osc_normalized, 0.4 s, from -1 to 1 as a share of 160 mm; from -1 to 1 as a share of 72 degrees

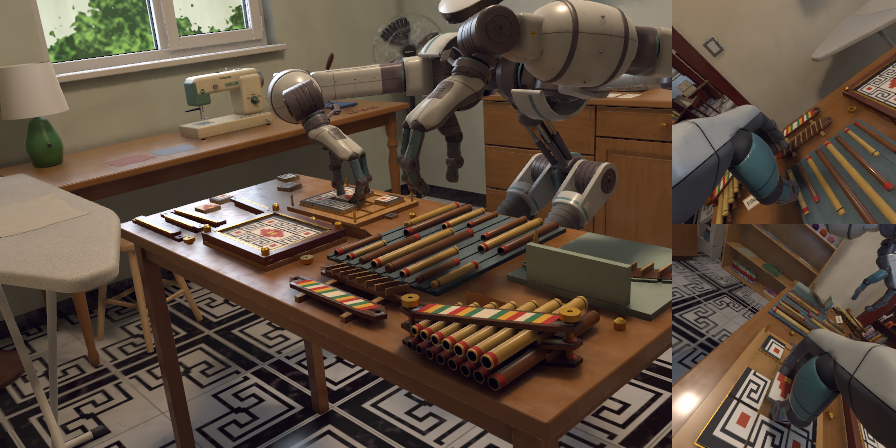R 684 44 839, 0 0 -100, -11 99 0, 46, tips 21 25 153, 30 91 154, 6 91 154. L 817 507 977, 0 0 -100, -100 -1 0, 58, tips 22 -19 153, 30 -97 155, 6 -97 155. Base. Camera 1543 1336 1265, -50 -81 -31, -82 56 -10

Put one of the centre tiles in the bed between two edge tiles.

[0.001, 0.000, -0.018, 0.000, 0.000, 0.000, 0.49, 0.000, 0.000, 0.000, 0.000, 0.000, 0.000, 0.000, 0.000, 0.000, 0.000, 0.000, 0.000, 0.000, 0.000, 0.000, 0.03, 0.000, 0.000, 0.000, 0.000, 0.000, 0.000, 0.000, 0.000, 0.000, 0.000, 0.000, 0.000]
